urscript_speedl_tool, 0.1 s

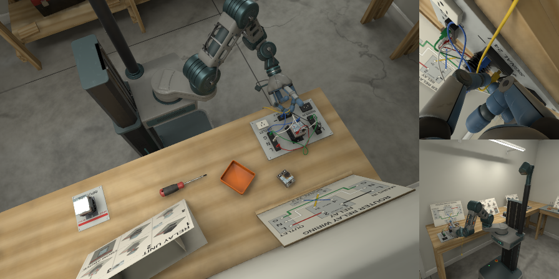R 256 1081 568, 35 46 -82, 92 2 40, 1, tips 0 -9 157, -24 0 99, 0 11 156, -127 0 135. Base. Camera 1996, -7 92 38, 100 7 0

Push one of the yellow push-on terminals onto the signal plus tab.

speedl(in_tool([0.007, 0.000, 0.003, 0.00, 0.00, 0.00]), a=5)
rq_move(254)
set_thumb([0.000, -0.055, 0.027])
set_index([0.000, 0.000, 0.000])
set_middle([0.000, 0.000, 0.000])
set_ring([0.000, 0.000, 0.000])
set_base([0.000, 0.000, 0.00])
